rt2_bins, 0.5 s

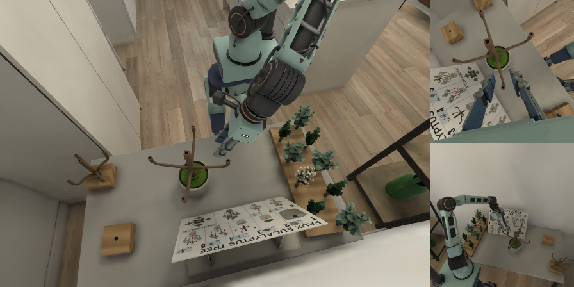R 458 -200 319, -14 -38 -91, -95 31 1, 37. Base. Camera 756 -263 843, -51 8 -86, 21 98 -3

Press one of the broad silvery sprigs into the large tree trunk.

0 127 221 125 107 135 156 186 128 128 128
